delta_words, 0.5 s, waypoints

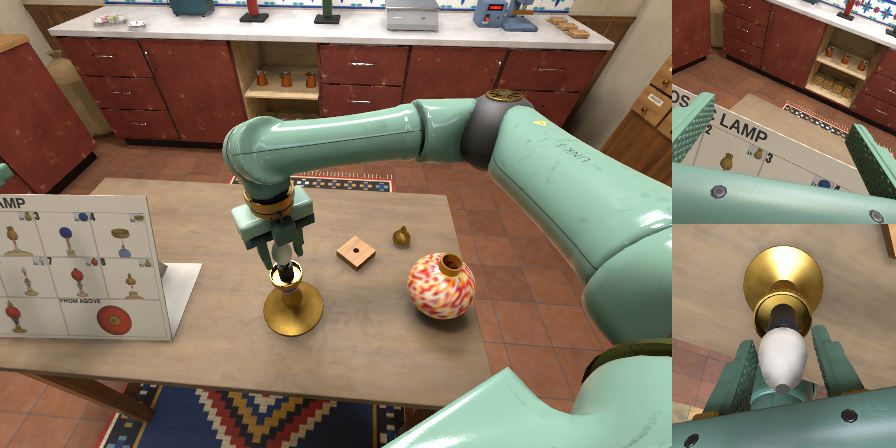R -92 420 314, 0 100 -1, 86 0 51, 46. L -524 260 318, -28 25 93, 96 -1 29, 110. Base. Camera 618, 0 73 68, 100 0 0

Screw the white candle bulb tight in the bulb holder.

R up 1 cw 18 close 14 L right 1 B500500500
